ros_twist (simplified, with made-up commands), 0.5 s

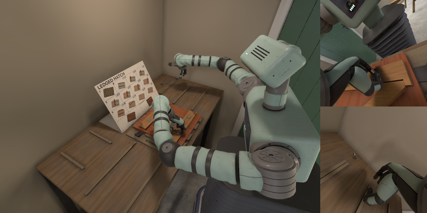R 507 -628 104, 0 1 -100, -26 -97 -1, 17, tips 14 18 90, 14 60 92, 5 37 63. L 418 -90 49, 0 0 -100, 95 30 0, 3, tips 21 -28 90, 15 -50 93, 6 -38 53. Base. Camera 319 568 713, 23 -76 -60, -95 -30 1

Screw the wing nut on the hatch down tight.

right_twist: {linear: {x: 0.000, y: 0.000, z: 0.000}, angular: {x: 0.00, y: 0.00, z: 0.00}}
right_gripper: {position: 0.017}
right_thumb: {thumb_x: 0.000, thumb_y: 0.000, thumb_z: 0.000}
right_index: {index_x: 0.000, index_y: 0.000, index_z: 0.000}
right_middle: {middle_x: 0.000, middle_y: 0.000, middle_z: 0.000}
left_twist: {linear: {x: -0.001, y: 0.001, z: 0.000}, angular: {x: 0.01, y: -0.01, z: 0.24}}
left_gripper: {position: 0.000}
left_thumb: {thumb_x: 0.012, thumb_y: 0.036, thumb_z: 0.020}
left_index: {index_x: -0.010, index_y: -0.040, index_z: 0.031}
left_middle: {middle_x: 0.000, middle_y: 0.000, middle_z: 0.000}
cmd_vel: {linear: {x: 0.000, y: 0.000}, angular: {z: 0.000}}
